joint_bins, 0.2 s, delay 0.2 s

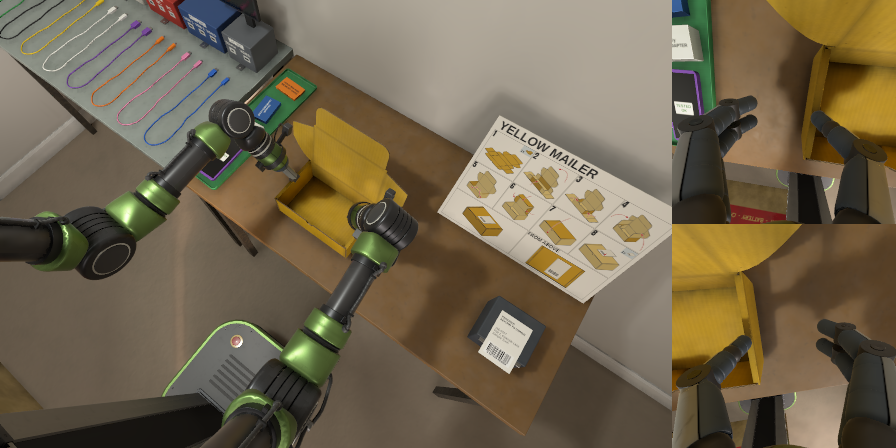R joints -4 13 83 33 -82 89, 598 -143 905, 22 -12 -97, -1 -99 12, 72, tips 0 -46 146, 12 44 147, -12 44 147. L joints -2 14 82 33 -84 86, 601 161 904, 22 12 -97, -1 -99 -12, 59, tips 0 39 146, 12 -37 147, -12 -37 146. Torso joints 746. Base. Camera 291 -267 1757, 29 24 -93, 59 -80 -2

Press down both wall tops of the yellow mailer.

128 129 123 128 131 127 147 128 128 128 128 128 128 128 128 128 128 129 123 128 131 126 121 128 128 128 128 128 128 128 128 128 128 128 128 128
